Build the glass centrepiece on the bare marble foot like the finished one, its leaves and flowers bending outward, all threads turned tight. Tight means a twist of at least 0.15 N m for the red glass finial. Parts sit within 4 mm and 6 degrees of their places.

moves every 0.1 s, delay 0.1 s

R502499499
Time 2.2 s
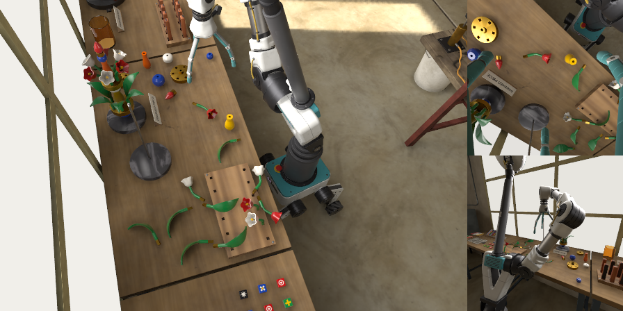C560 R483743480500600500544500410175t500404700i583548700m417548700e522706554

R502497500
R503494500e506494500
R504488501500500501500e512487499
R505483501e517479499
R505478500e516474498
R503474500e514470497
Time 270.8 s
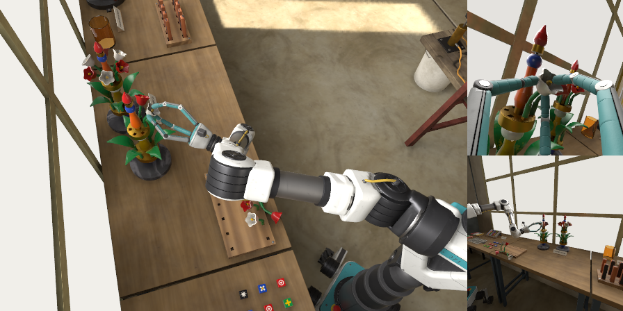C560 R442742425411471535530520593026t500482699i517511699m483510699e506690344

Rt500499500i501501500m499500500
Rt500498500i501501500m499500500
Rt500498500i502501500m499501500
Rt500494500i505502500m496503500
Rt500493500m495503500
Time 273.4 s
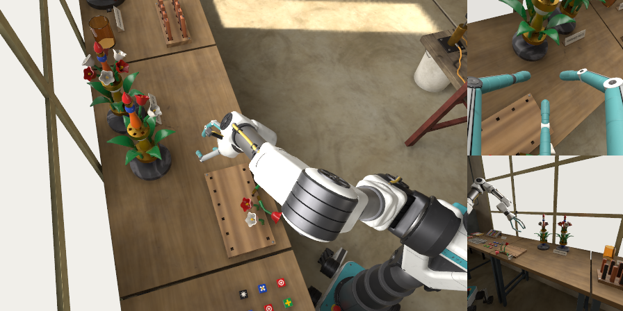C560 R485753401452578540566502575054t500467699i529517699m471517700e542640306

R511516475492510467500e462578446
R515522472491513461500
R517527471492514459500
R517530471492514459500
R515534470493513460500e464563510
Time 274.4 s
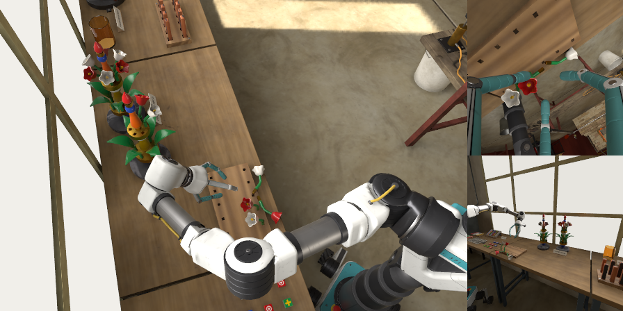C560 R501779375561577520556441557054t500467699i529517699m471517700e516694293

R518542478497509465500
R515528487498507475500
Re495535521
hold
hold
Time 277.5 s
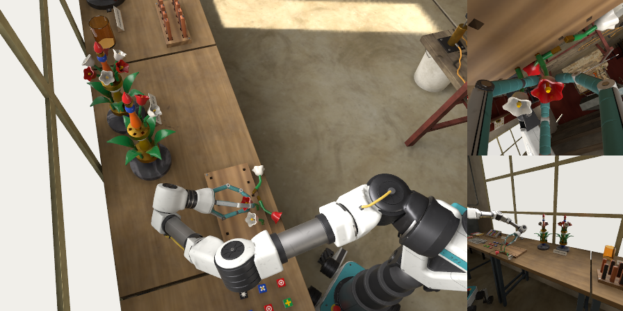C560 R520797369587548510535424555029t500482700i521512700m483510700e511721301

Rm518491493
Rt500512496m517492494
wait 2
R501492500
R500485500
R498480501498499502500
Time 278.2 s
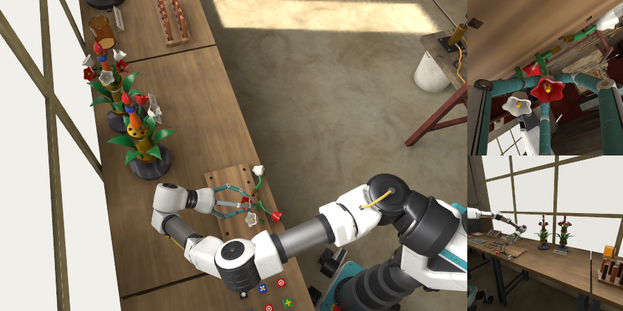C560 R520797369587548510535424555025t500483699i521511699m485508699e511721300

R497480504495497506500m517494495
R494481512488493515500t500507498i487492496m511497497
R491483519482489523500t500508497i485491495m513496496e498459502
R488483524478485529500t500510497i482490494m515494495e499451504
R488484526478483532500t500512496i480489493m517493494e500445511
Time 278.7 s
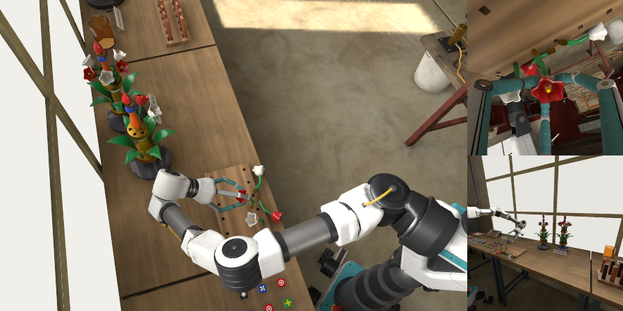C560 R516790373576564509542441569025t500483698i521511699m485508699e511710299

R488484526479481533500t500511497e502439516
R489484525481479533500i481490493e505433522
R490484523484478532500
R490484521486477532500
R491486519489477531500
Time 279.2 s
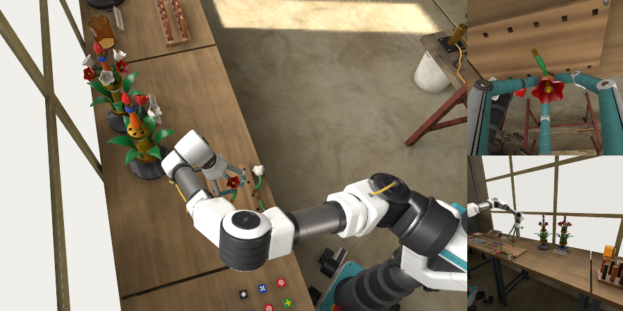C560 R508786382540592502538481590025t500483698i521511699m486508699e514683304

R492487517492476530500
R493488514496476528500e519447539
R493488511498476526500e522449541
R492488509501477525500e524453543
R492489508503478523500m517494495e525458544
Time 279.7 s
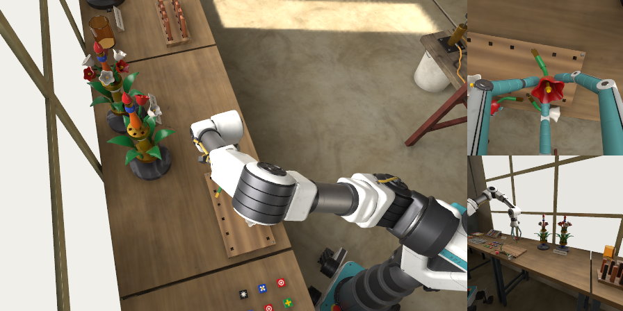C560 R500781389494600497504503600025t500483698i520511699m486508699e522657318

R490489507506478522500e527462543
R489488505509479521500e527468541
R486487503512479520500e522477527
R483483502516480518500e513488505
R475477500525482515500e506497474
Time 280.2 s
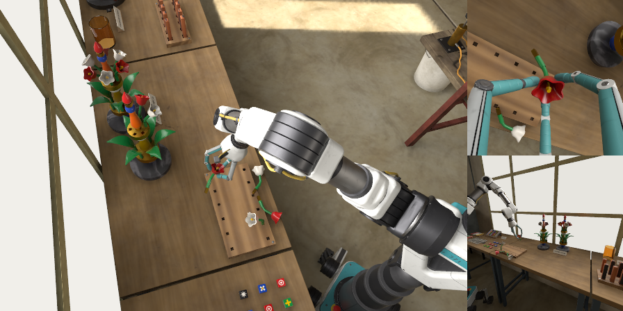C560 R494777392466594500477491597025t500484698i521511699m486509699e534640335

R467470498532485511500
R462465494539492507500
R462464492541499503500
R464467491539504501500e508523424
R465469491535505500500e511504470
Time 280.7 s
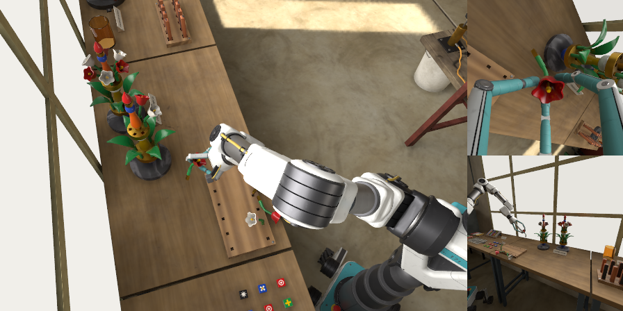C560 R477763393451578538465442573025t500484698i521511699m486509699e538641310

R468471495529504499500e509489508
R470470500525501498500e503486524
R464465504524497493500e498486536
R453457506524493488500
R445450514521488482500
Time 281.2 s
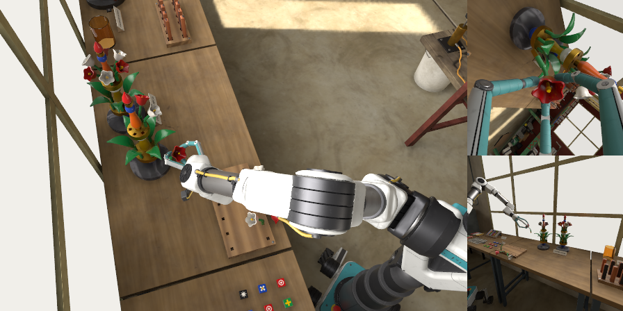C560 R462749393454558568462418544025t500484698i521511699m486509699e543639307

R444450523517484479500e494489567
R450460531511483480500t501510497i480490493m515494495e492496563
R460475534508484484500e489504548
R476492533e485510528
R491505529502494496500e484512514
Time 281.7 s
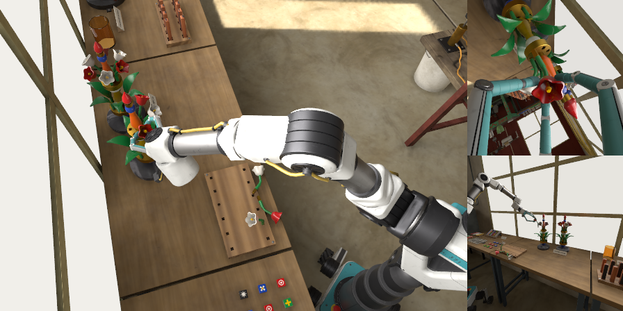C560 R442733403455556570436425519025t500484698i521511699m486509699e541634332

R500507520
hold
hold
Rt501509498i479491493
hold
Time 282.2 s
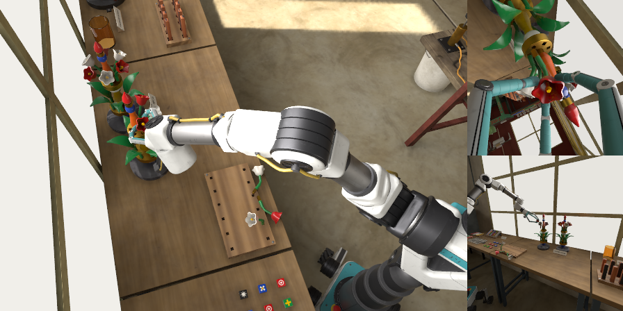C560 R439735411454556569433427514025t500484698i521511699m486509699e538637335

R502499501
R500502506499501502500
R498505510497502504500t501510497
R498505510497502504500
hold
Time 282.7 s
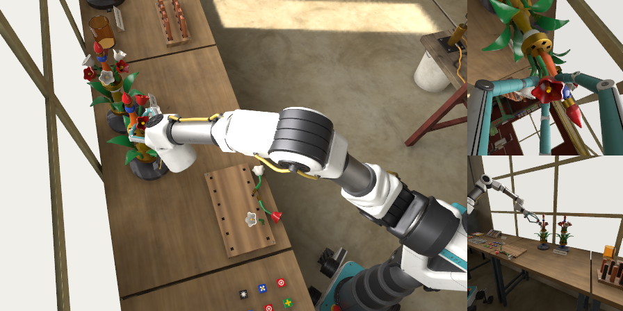C560 R438736413453556568435426516025t500483699i520512699m486509699e537637335

hold
hold
hold
R502499500
R502499500499499500500t501509497i480489492m515495495
R502499500499498498500
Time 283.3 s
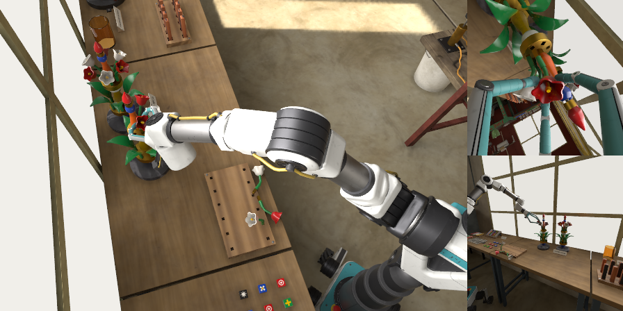C560 R437737413453556568436425517025t500484699i520512699m486509699e536638335

R502500500
R502502500500498498500
R502504500
R502504499
R502503500
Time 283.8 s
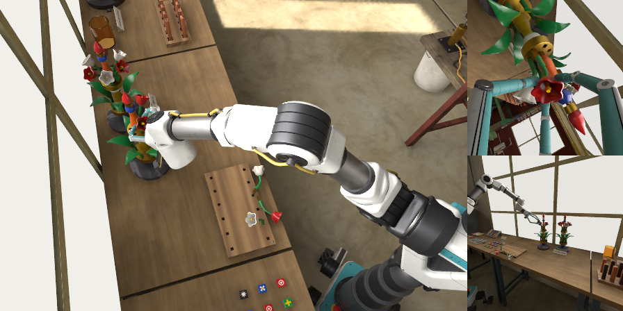C560 R437739413453558567434427516025t500483699i520511699m486509699e537638338

hold
R502500500
hold
hold
R502501500499501500500
R502503500
